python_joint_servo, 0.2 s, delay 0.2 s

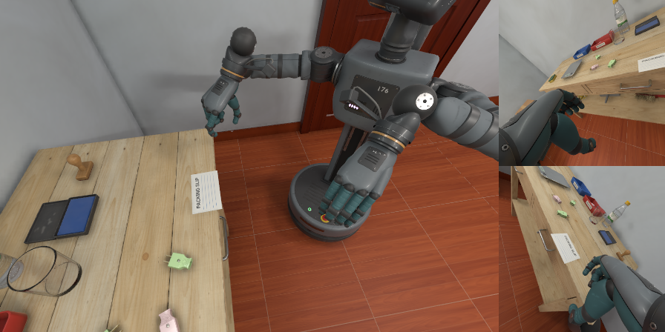R joints 78 63 -40 109 -112 104 -139, 451 -291 235, -1 0 -100, 99 -15 -1, 41, tips 15 7 121, 16 84 118, 6 44 75, -10 40 66, -21 39 59. L joints 108 35 -81 106 65 -82 66, 509 56 255, 20 -6 -98, -97 9 -21, 63, tips 15 -8 124, 21 -85 126, 4 -86 125, -12 -86 122, -27 -89 109. Torso joints 494. Camera 793 65 668, -49 -39 -78, -59 81 -3
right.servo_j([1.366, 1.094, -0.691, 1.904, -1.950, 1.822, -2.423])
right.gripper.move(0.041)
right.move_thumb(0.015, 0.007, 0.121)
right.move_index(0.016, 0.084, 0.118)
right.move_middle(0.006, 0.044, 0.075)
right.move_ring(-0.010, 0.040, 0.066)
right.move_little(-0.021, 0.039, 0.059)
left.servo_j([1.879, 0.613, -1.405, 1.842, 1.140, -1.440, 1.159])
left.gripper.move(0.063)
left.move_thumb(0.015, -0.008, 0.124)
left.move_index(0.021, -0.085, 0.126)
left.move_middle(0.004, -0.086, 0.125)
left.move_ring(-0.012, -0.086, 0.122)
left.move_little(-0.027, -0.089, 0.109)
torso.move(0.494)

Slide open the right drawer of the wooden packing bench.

right.servo_j([1.519, 0.916, -0.914, 1.719, -2.113, 1.839, -2.254])
right.gripper.move(0.037)
right.move_thumb(0.014, 0.010, 0.115)
right.move_index(0.015, 0.084, 0.115)
right.move_middle(0.006, 0.043, 0.075)
right.move_ring(-0.010, 0.041, 0.066)
left.servo_j([1.653, 0.549, -1.519, 1.925, 0.602, -1.174, 1.365])
left.gripper.move(0.039)
left.move_thumb(0.015, -0.017, 0.124)
left.move_index(0.021, -0.072, 0.126)
left.move_middle(0.004, -0.073, 0.125)
left.move_ring(-0.012, -0.073, 0.122)
left.move_little(-0.027, -0.075, 0.109)
torso.move(0.492)
